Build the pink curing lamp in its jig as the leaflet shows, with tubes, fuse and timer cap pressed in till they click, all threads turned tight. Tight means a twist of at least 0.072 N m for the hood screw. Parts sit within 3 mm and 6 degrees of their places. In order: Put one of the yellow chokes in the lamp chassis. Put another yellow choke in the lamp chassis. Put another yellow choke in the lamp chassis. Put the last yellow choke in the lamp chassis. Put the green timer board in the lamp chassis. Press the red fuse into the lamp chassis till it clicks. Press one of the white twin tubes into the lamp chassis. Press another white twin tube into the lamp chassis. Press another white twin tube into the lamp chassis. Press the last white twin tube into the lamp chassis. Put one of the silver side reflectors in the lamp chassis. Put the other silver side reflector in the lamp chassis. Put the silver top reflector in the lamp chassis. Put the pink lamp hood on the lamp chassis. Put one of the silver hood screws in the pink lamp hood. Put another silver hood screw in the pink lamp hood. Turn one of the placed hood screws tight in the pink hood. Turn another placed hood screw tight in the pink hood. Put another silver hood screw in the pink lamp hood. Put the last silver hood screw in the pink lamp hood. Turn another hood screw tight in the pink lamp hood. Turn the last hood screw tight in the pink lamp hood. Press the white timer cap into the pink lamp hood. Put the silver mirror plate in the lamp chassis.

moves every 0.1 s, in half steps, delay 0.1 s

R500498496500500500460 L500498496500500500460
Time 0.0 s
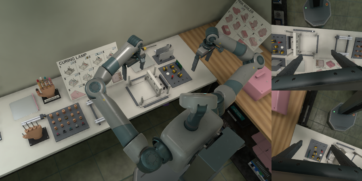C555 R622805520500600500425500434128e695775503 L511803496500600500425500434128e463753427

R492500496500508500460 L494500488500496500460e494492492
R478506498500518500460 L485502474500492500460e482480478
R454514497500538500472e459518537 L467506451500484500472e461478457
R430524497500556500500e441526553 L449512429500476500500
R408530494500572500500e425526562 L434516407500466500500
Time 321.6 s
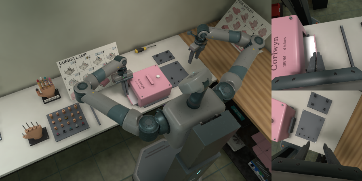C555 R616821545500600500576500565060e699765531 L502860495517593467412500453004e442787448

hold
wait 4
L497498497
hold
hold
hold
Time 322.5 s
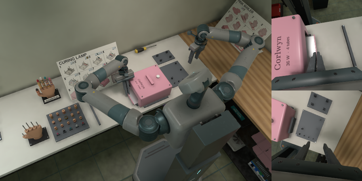C555 R616821545500600500576500565060e699765531 L503860495517593467412500453004e442788448

L500498497500498500510
L500498497500498500508e502492504
L500496497e502490504
L500482497e502486504
L500468497
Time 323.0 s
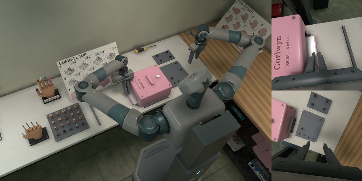C555 R616821545500600500576500565060e699766531 L503860495518593467412500453012e441786448

L495464493
L492472485503500497500
L485486472503500494500
L479500461505500491500
L477514460504500493500
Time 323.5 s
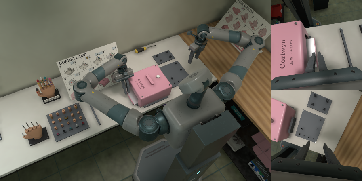C555 R616821545500600500576500565060e699766531 L500854491520593469412503453012e438784443

L483522468503500494500
L494526483
L504526496
L513520504
L516510506
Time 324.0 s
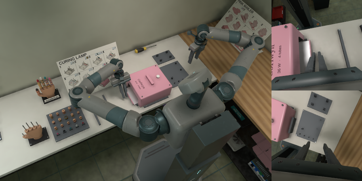C555 R616821545500600500576500565060e699766531 L499859488522593470412506453012e436788439

L513502507
hold
hold
L500498497
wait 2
L503498500
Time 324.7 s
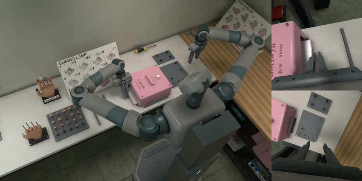C555 R616821545500600500576500565060e699766531 L501860489522593470412506453012e437788441

L509498502
L512498505
L513500504
L512500505
L510500504
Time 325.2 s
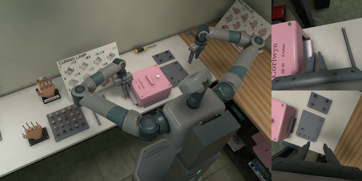C555 R616821545500600500576500565060e699766531 L503860490522593469412506453012e438788442

L510498504
L511498502
L513498504
L513498504
L512498505
